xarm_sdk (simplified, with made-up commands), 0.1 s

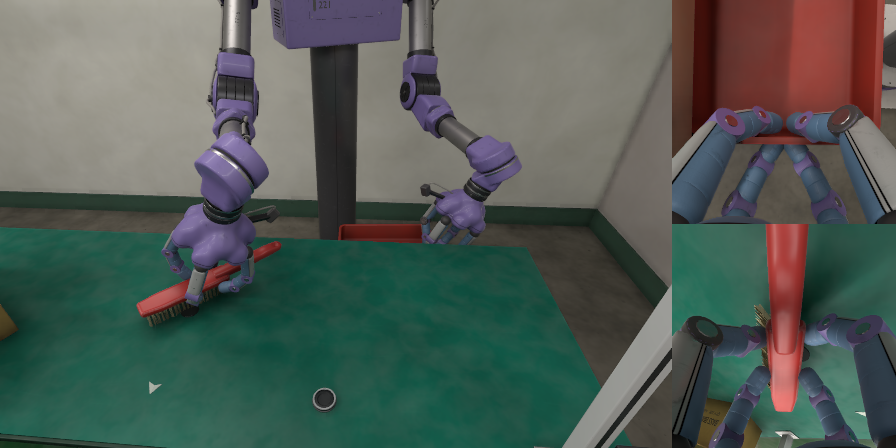R 609 -479 813, -25 -32 -91, 90 -43 -10, 50, tips 0 -33 178, 38 0 178, 0 36 178, -34 -1 178. L 548 72 685, -15 -39 -91, -90 -34 29, 12, tips 0 17 178, 16 0 178, -2 -14 177, -14 -2 177. Camera 1192 -414 1301, -78 27 -57, 33 94 -2
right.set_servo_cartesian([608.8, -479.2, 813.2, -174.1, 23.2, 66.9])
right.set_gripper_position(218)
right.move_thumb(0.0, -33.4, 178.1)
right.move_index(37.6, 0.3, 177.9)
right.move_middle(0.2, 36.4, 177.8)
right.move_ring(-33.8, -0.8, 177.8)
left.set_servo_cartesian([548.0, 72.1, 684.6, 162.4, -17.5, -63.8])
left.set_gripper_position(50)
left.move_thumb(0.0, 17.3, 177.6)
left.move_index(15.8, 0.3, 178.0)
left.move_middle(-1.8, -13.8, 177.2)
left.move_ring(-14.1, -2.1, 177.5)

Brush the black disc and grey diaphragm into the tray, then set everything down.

right.set_servo_cartesian([643.5, -468.3, 814.2, -175.2, 22.8, 66.9])
right.set_gripper_position(153)
right.move_thumb(0.0, -20.4, 172.6)
right.move_index(18.5, -5.5, 169.8)
right.move_middle(-4.7, 18.3, 169.8)
right.move_ring(-16.8, 3.3, 170.7)
left.set_servo_cartesian([548.0, 72.2, 684.9, 162.2, -17.7, -63.7])
left.set_gripper_position(2)
left.move_thumb(0.0, 15.0, 176.5)
left.move_index(8.9, -1.5, 174.1)
left.move_middle(-1.0, -9.8, 175.1)
left.move_ring(-10.2, -2.1, 175.5)
